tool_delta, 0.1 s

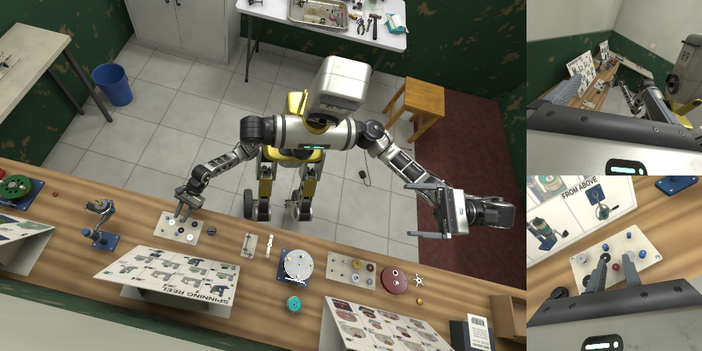R -224 1111 336, -40 61 -68, -86 0 51, 29. L 450 615 226, -98 15 8, 5 -19 98, 110. Base. Camera 1161, 10 89 44, 99 -11 0

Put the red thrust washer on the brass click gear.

R490498513501500500500 L500500500 B500500500
